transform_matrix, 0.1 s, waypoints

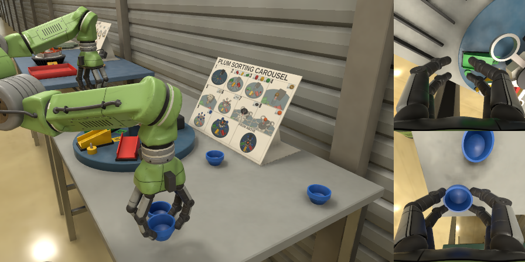R 377 -539 70, 1 0 -100, 100 -1 1, 43, tips 19 -31 146, 18 27 146, -18 24 145, -18 -29 146. L 455 197 163, 0 0 -100, 51 -86 0, 31, tips 19 24 147, 18 -23 146, -18 -24 147, -18 23 147. Base. Camera 159 -1019 489, 49 78 -39, 85 -53 0
right matrix: 0.010 1.000 0.006 0.377 1.000 -0.010 0.002 -0.539 0.002 0.006 -1.000 0.070; gripper: 0.043; thumb: 0.019 -0.031 0.146; index: 0.018 0.027 0.146; middle: -0.018 0.024 0.145; ring: -0.018 -0.029 0.146
left matrix: 0.859 0.512 -0.002 0.455 0.512 -0.859 0.002 0.197 0.000 -0.003 -1.000 0.163; gripper: 0.031; thumb: 0.019 0.024 0.147; index: 0.018 -0.023 0.146; middle: -0.018 -0.024 0.147; ring: -0.018 0.023 0.147
base: 0.000 0.000 0.000

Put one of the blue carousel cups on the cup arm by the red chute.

right matrix: 0.012 1.000 0.002 0.376 1.000 -0.012 0.005 -0.539 0.005 0.002 -1.000 0.077; gripper: 0.029; thumb: 0.019 -0.025 0.145; index: 0.018 0.013 0.142; middle: -0.018 0.013 0.142; ring: -0.018 -0.013 0.142
left matrix: 0.859 0.511 0.008 0.455 0.511 -0.859 0.008 0.196 0.011 -0.003 -1.000 0.163; thumb: 0.019 0.025 0.147; index: 0.018 -0.024 0.146; middle: -0.018 -0.024 0.146; ring: -0.018 0.023 0.146
base: -0.001 0.000 0.000
